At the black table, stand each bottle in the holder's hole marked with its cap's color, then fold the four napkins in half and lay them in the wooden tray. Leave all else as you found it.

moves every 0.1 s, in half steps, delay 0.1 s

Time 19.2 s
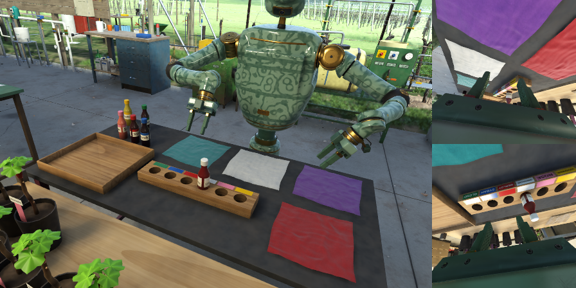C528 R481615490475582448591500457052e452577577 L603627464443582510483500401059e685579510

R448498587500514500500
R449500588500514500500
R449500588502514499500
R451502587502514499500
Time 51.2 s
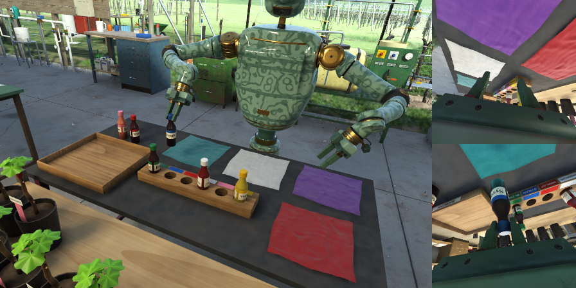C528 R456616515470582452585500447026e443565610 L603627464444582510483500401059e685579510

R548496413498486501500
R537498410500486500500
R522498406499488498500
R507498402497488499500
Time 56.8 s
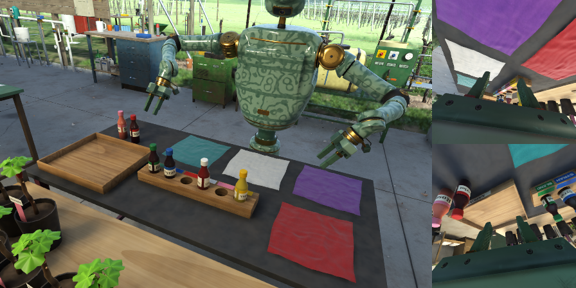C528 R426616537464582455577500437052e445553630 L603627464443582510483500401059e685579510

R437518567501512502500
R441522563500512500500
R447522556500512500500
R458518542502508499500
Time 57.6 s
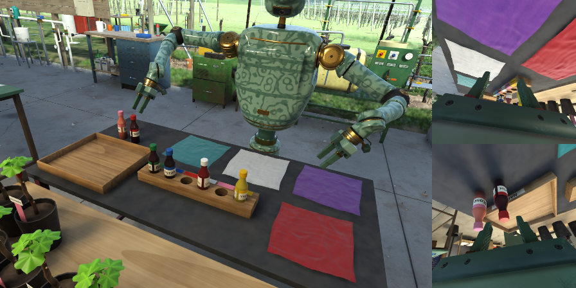C528 R407623557458582461568500427052e448545640 L603627464443582510483500401059e685579510

hold
R495514494
R488528488
R485532487
R485530487500500500497
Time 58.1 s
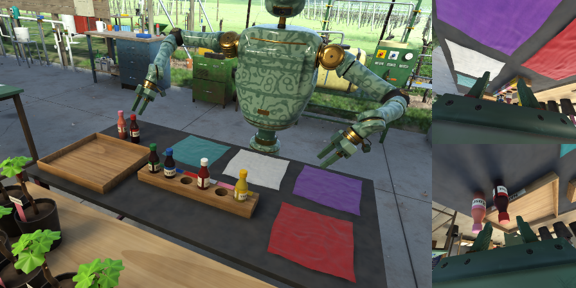C528 R405627555458582461568500427052e447549636 L603627464444582510483500401059e685579510

R487530486
R488528488
R492516493
hold
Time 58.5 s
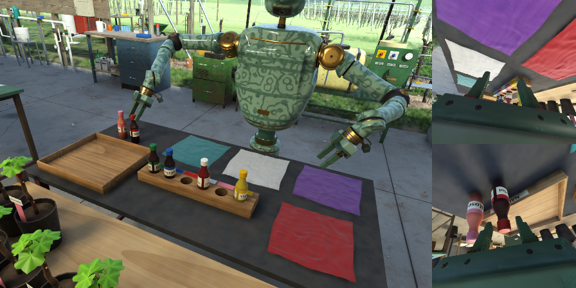C528 R402633552459582461569500427049e446553633 L603627464444582510483500401059e685579510

hold
R501498502498500501492
R500500500
R500500500500500500492
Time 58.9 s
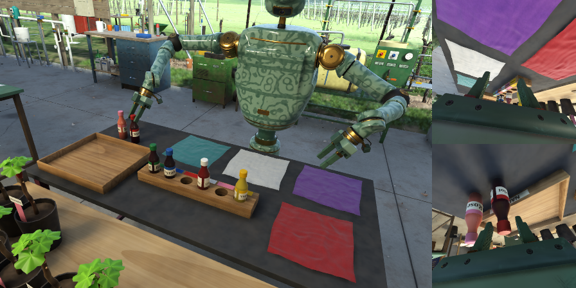C528 R402634552458582461569500427041e446553633 L603627464444582510483500401059e685579510

hold
R500498500500500500492
hold
R500500500500500500492
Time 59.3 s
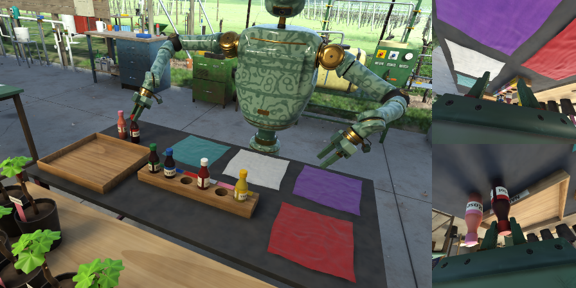C528 R402634552458582461569500427027e446553633 L603627464444582510483500401059e685579510

hold
hold
hold
R503476501
R509452500
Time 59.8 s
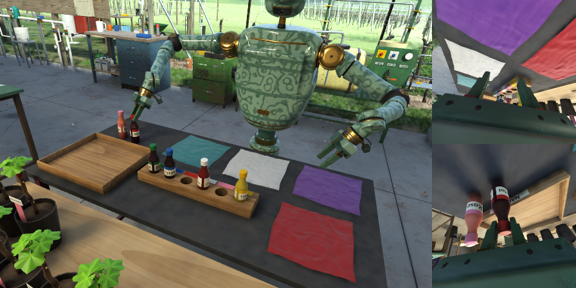C528 R402634552459582461569500427026e446553633 L603627464444582510483500401059e685579510

R530440488500496500500
R554442474500490500500
R571454462498488501500
R581472455498488501500
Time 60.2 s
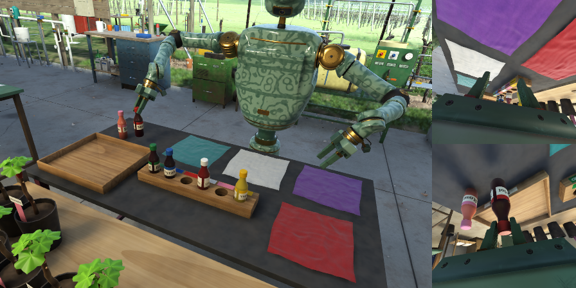C528 R411621548460582459572500430026e447549636 L603627464444582510483500401059e685579510

R585484451500488500500
R588488447500490500500
R586488448500490500500
R585490446499488498500
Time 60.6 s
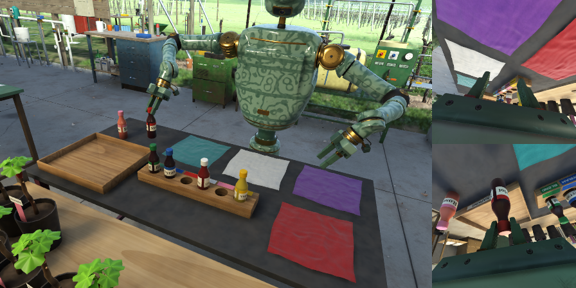C528 R432618536463582456578501437026e445554630 L603627464444582510483500401059e685579510

R584492443499488498500e489532448
R583494441500488500500
R580492440498488501500
R580496440497488499500
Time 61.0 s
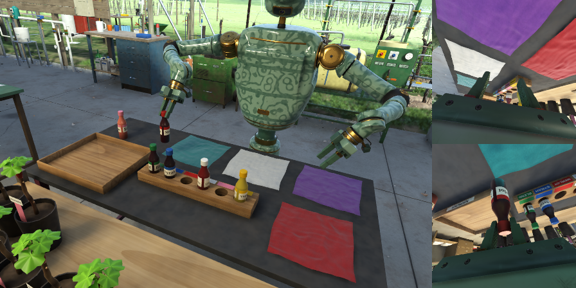C528 R450616523468582453583501445026e443562616 L603627464444582510483500401059e685579510

R577496437499488498500
R573496435499488498500
R573496430499488498500
R570498427500488500500e517526410
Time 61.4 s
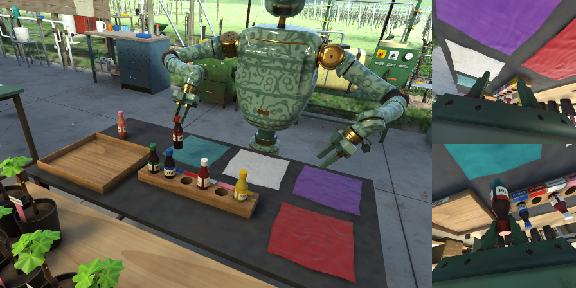C528 R466616508473582450588500452026e445571598 L603627464444582510483500401059e685579510

R563498424498488501500
R557496420498488501500
R548498415500488500500
R538498411499490498500
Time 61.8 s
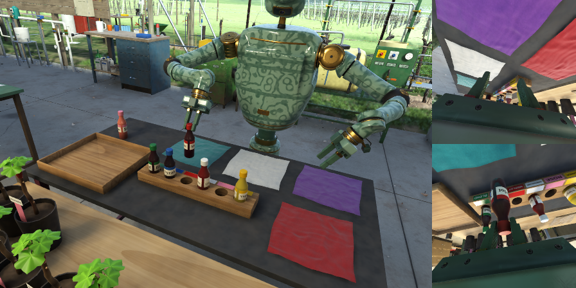C528 R478616492476582448591500459026e449575583 L603627464444582510483500401059e685579510

R519498409499490498500
R501498409498490501500
R488500413498492501500
R479502423
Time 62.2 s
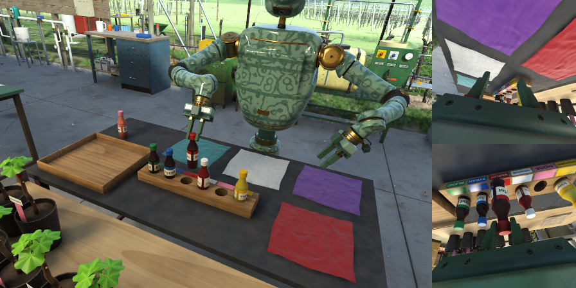C528 R481616472481582446594500466026e457577567 L603627464444582510483500401059e685579510

R478502444497498499500
R480502463
R487498482
hold
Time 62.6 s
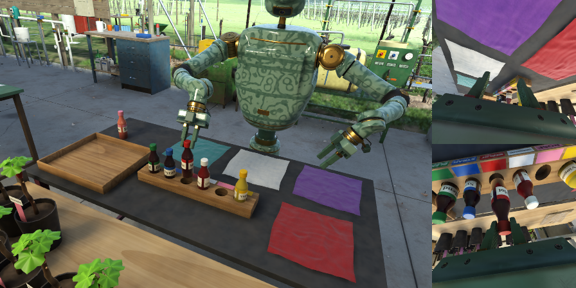C528 R478617460482582446595500468026e463576559 L603627464444582510483500401059e685579510

hold
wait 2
R501498502501500502500
R501504502
R498512501500500500500
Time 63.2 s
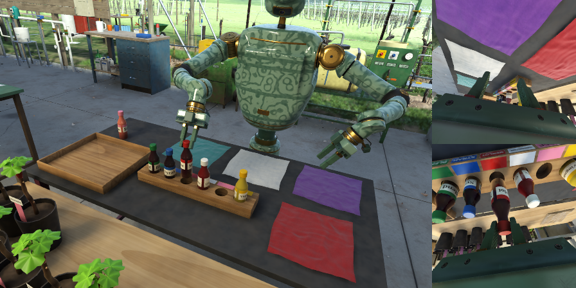C528 R477617460481582446595500468026e464576558 L603627464444582510483500401059e685579510

R498520501
R499520503
R501520502
R501520502
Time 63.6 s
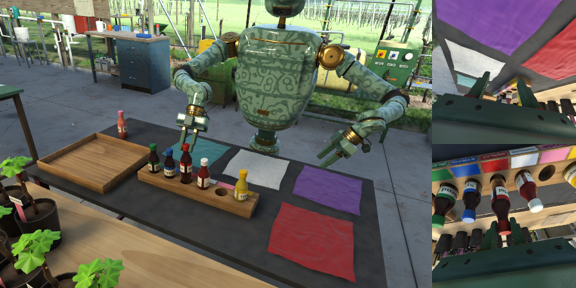C528 R477621460481582446595500468026e464578559 L603627464444582510483500401059e685579510

R501520502
R501522502
R501522502e502504499
R501522502
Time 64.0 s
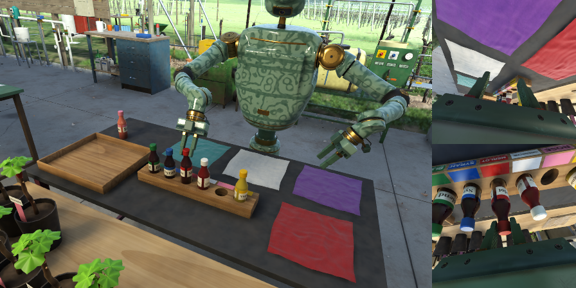C528 R477626460481582446595500468026e465580559 L603627464444582510483500401059e685579510

R499516503
R501512502
hold
hold
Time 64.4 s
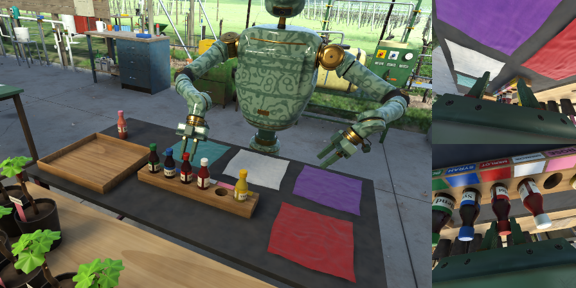C528 R477631460481582446595500468026e466581559 L603627464444582510483500401059e685579510

R500500500500500500526
hold
R501498502
hold
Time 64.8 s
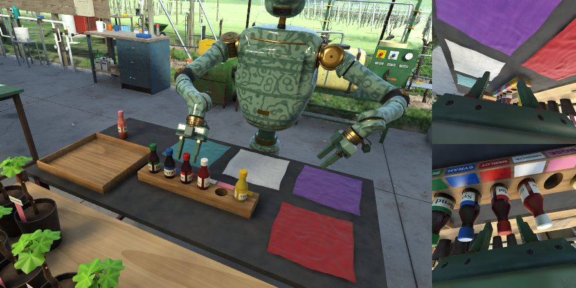C528 R477631460481582446595500468052e466581559 L603627464444582510483500401059e685579510

R498498501
hold
hold
hold
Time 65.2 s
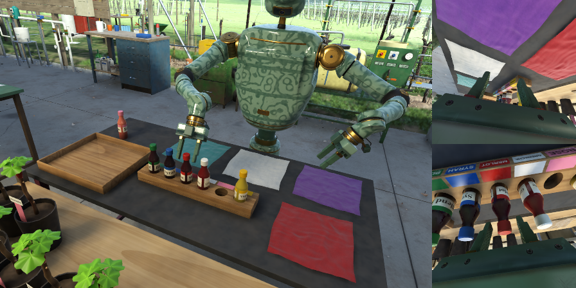C528 R477631460481582446595500468052e466581559 L603627464443582510483500401059e685579510

R505480511
R510458526
R511444546500502500500
R506442564500506500500
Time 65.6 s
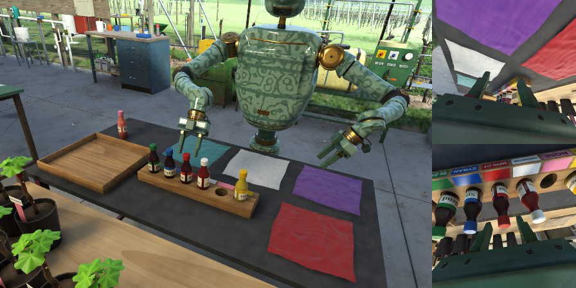C528 R479623466481582446594500467052e461579563 L603627464443582510483500401059e685579510

R490452578502510499500
R471466584502512499500
R457478587502512499500
R449486584500512500500e459476577
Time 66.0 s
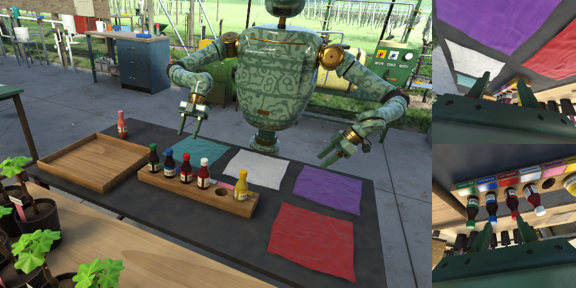C528 R475615481477582447592500461052e454577572 L603627464443582510483500401059e685579510

R445490581500512500500
R442494583502512499500
R438498580502512499500
R436500579502514499500
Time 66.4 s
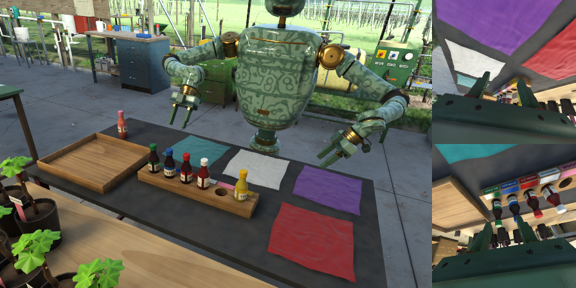C528 R462613499473582449588500453052e446572590 L603627464443582510483500401059e685579510

R435502577500514500500
R431502575500512500500
R430502573502512499500
R431500570502512499500
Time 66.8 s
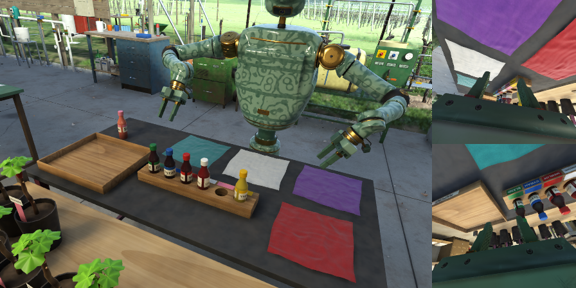C528 R447614516468582452583500444052e443565609 L603627464443582510483500401059e685579510

R429502569500512500500
R428504567500514500500
R426502568501514502500
R426502568501512502500
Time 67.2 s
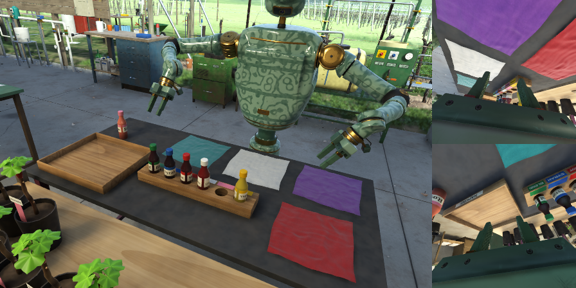C528 R431614531464582456577500436052e443557624 L603627464443582510483500401059e685579510

R427504565500512500500
R427506565500512500500
R425506566500512500500
R424506565500514500500
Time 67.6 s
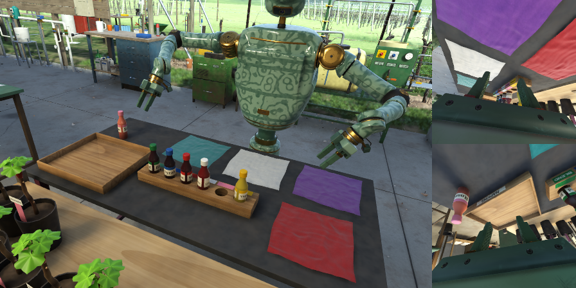C528 R413616547459582460570500429052e447547637 L603627464443582510483500401059e685579510

R426512564500514500500
R428520563501514502500
R433524556501514502500
R441526548500512500500
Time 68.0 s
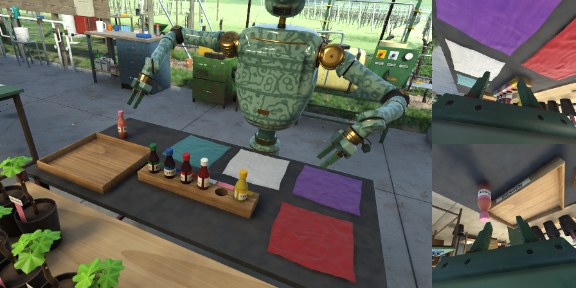C528 R399619559455582464563500422052e448544640 L603627464443582510483500401059e685579510

R454522537500510500500
R468514526500508500500
R484506514
hold
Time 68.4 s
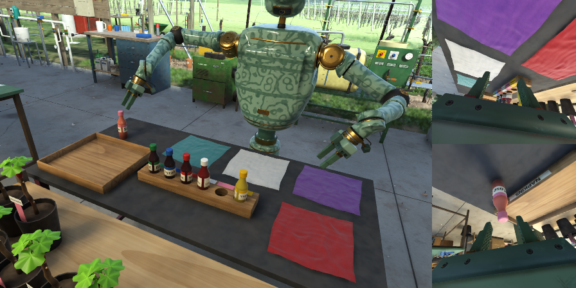C528 R389623566453582466558499418052e448544640 L603627464444582510483500401059e685579510

hold
hold
R493512494
R484526490
R481532489
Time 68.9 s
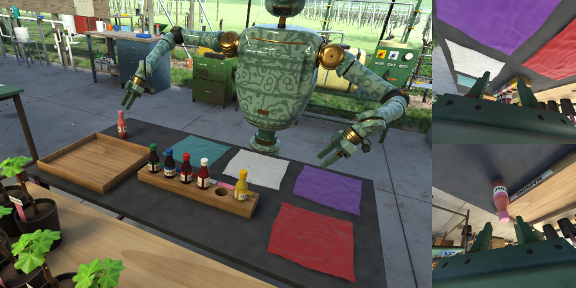C528 R388625566453582466558499418052e447547638 L604627464443582510483500401059e685579510

R483532488501500502497
R483532488501500502497
R484528490
R491516495
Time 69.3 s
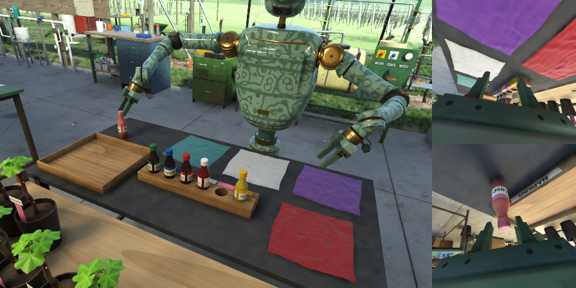C528 R385632563453582467558500418049e446552634 L603627464443582510483500401059e685579510

R497504499
hold
R502498499500500500492
hold
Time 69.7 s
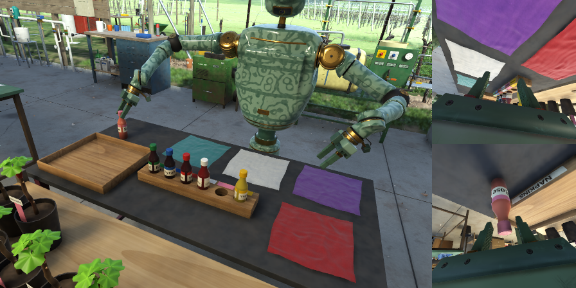C528 R383634563453582467558500418049e445553632 L603627464444582510483500401059e685579510

R500498500500500500492
hold
R501500502500500500492
hold
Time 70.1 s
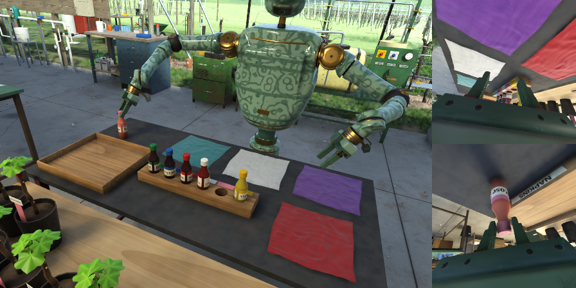C528 R383634562453582467558500418033e445553632 L603627464444582510483500401059e685579510

R500500500500500500492
hold
hold
hold
R503476501
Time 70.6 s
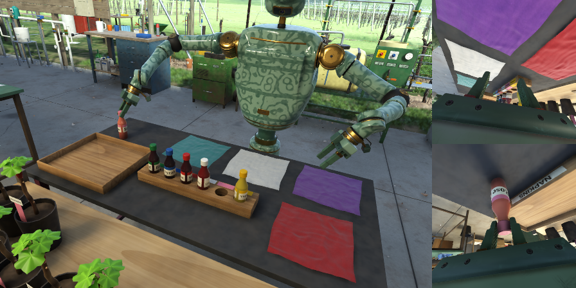C528 R383634562453582467558500418026e445553632 L603627464443582510483500401059e685579510

R509454500
R528440489500494500500
R554442474500490500500
R573456463500488500500
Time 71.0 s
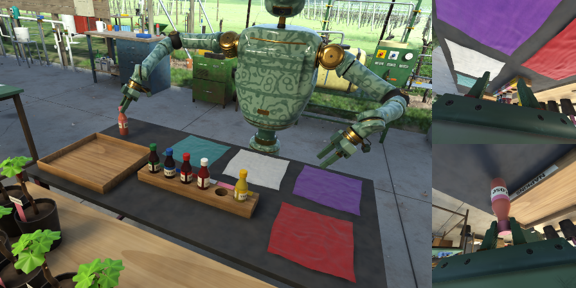C528 R386626562454582466559500419026e446549635 L603627464444582510483500401059e685579510

R581474457500488500500
R584484454497488499500
R588486452497488499500
R589490454500488500500
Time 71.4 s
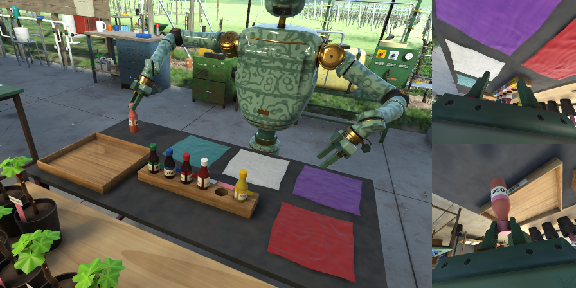C528 R404619552457582462566500425026e447546637 L603627464444582510483500401059e685579510

R588492452500488500500
R587492450499486498500
R584494449499486498500
R585494446500486500500
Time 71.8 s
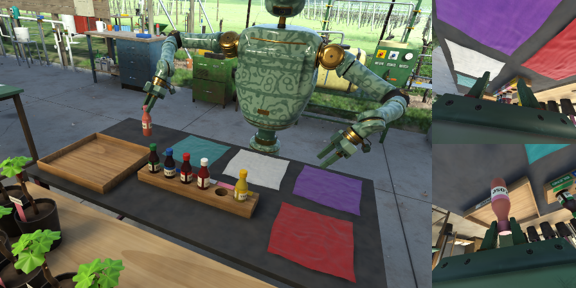C528 R425617541461582458574500432026e445552632 L603627464444582510483500401059e685579510

R583492445500488500500e488532451
R584494443499488498500e488532446
R582494444497486499500
R584496445499486498500
